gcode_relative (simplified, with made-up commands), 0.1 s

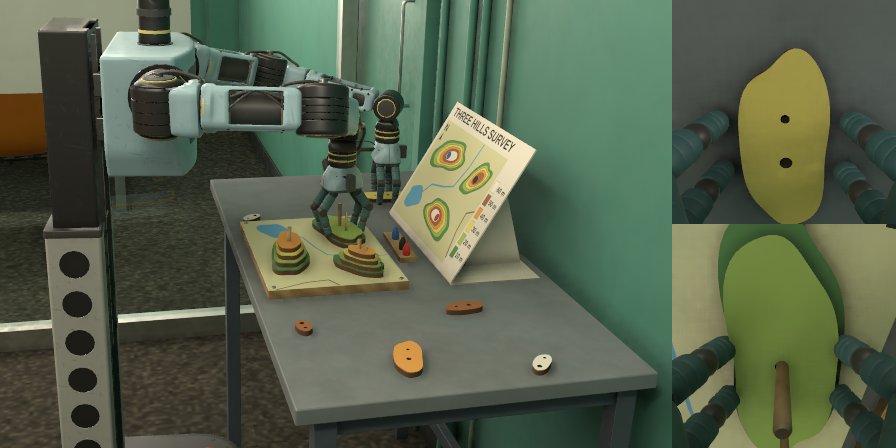R 427 27 862, 1 0 -100, 96 29 1, 58, tips 19 -37 130, 19 38 131, -19 38 131, -19 -37 131. L 576 323 834, 0 0 -100, 1 100 0, 69, tips 19 43 131, 19 -42 131, -19 -42 131, -19 42 131. Base. Camera 163 -1782 1521, 13 93 -34, 99 -13 3

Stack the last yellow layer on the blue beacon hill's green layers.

T1 G91 G1 X0.0 Y0.0 Z0.0 A0.0 B0.0 C0.0 S43.7
T2 G91 G1 X0.0 Y0.0 Z0.0 A0.0 B0.0 C0.0 S70.0
T2 M100 (middle) 0.0 -1.0 0.0
